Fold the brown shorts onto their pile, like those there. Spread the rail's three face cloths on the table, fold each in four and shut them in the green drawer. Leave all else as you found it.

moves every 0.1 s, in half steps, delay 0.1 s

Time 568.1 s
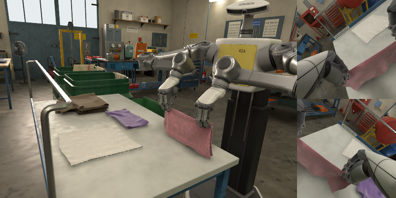C516 R529573476513599508419515444000t519549632i525563637m507562636r489554632e499525564 L560573431512599509582485556000t519451631i519434636m506439635r489443631e648526388

R496482501501500499500t503529484i496475488 L499482499500498497500t503473485i502526489r499501500
R497486503501500499500t503529484 L499488499t503473485
Rt503529484 Lt503473485
R500498503t503529484i493477489 Lt503473485
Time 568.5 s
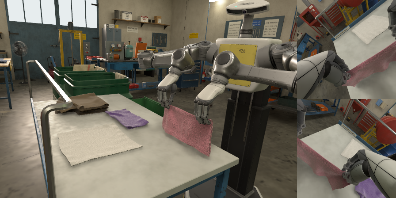C516 R529569476514599509419517444000t519549632i529561636m507562636r489553632e498523563 L560569430514599510581483556000t519450631i525435636m506439635r488443631e646524387

Rt503529484 L503498500t503473485m499510495
Rt503529484 Lt503473486
Rt503529484 Lt503473486
Rt503529484i495476489 Lt503473486
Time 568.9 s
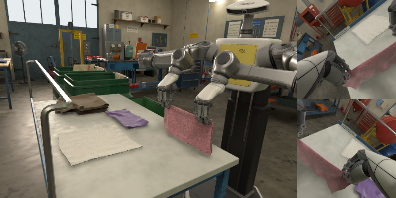C516 R529569475514599509419517444000t519549632i526562636m507562636r489553632e498523563 L560569430514599509581483556000t519450631i526435636m505439635r488443631e646524387

Rt503529484 Lt503473485r500501500
Rt503529484 Lt503473485m501511495
Rt503529484 L501498501t503473485
Rt503529484 Lt503473485
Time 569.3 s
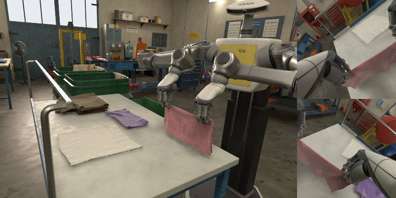C516 R529569475514599509419517444000t519549632i528562636m507562636r489553632e498523563 L560569430514599509581483556000t519450631i526435636m506438635r488444631e646524387

Rt503529484 Lt503473485
Rt503529484 Lt503473485
Rt503529484 Lt503473485
Rt503529484 Lt503473485
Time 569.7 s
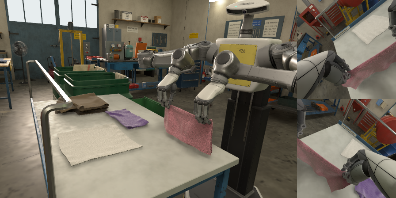C516 R529569475514599509419517444000t519549632i528562636m507562636r489553632e498523563 L560569430514599509581483556000t519450631i526435636m507438635r488444631e646524387

Rt503529484 Lt503473485
Rt503529484 Lt503473485
Rt503529484 Lt503473485
Rt503529484 Lt503473485
